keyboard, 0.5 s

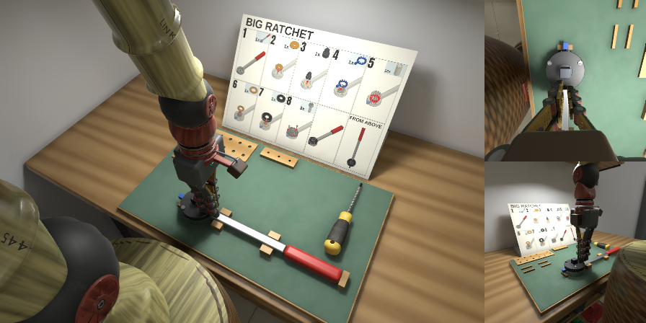R -101 589 400, 0 100 0, 47 0 88, 7. Camera 654, -4 75 66, 100 6 0

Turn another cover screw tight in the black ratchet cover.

> a1 s1 e13 z15
